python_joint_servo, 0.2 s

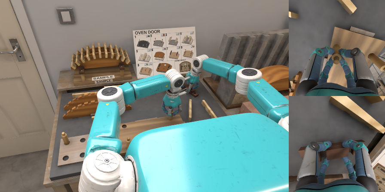R joints 82 34 -83 39 96 -64 43, 680 -262 832, 24 8 -97, 90 -40 19, 44, tips 0 -27 124, 28 0 123, 0 30 124, -30 0 123. L joints 85 12 -69 75 -100 89 -41, 443 -60 873, 1 -5 -100, -50 -86 4, 14, tips 0 15 122, 17 0 121, 0 -12 121, -11 0 121. Torso joints 391. Base. Camera -180 244 1551, 74 -19 -64, -23 -97 3
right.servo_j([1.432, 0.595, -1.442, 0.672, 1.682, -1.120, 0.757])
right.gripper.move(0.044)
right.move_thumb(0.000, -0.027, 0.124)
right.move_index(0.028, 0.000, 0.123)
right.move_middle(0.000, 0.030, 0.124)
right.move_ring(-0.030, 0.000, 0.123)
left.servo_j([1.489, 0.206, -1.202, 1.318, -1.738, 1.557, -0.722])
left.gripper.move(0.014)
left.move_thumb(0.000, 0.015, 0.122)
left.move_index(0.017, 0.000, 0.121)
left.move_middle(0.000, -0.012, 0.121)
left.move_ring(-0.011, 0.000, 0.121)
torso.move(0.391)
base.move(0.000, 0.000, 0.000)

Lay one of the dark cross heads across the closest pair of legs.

right.servo_j([1.434, 0.593, -1.442, 0.669, 1.683, -1.122, 0.755])
right.gripper.move(0.024)
right.move_thumb(0.000, 0.003, 0.107)
right.move_index(-0.009, 0.000, 0.099)
right.move_middle(0.000, -0.010, 0.098)
right.move_ring(0.010, 0.000, 0.098)
left.servo_j([1.487, 0.203, -1.207, 1.311, -1.735, 1.558, -0.724])
left.gripper.move(0.000)
left.move_thumb(0.000, -0.008, 0.108)
left.move_index(-0.014, 0.000, 0.099)
left.move_middle(0.000, 0.018, 0.098)
left.move_ring(0.019, 0.000, 0.098)
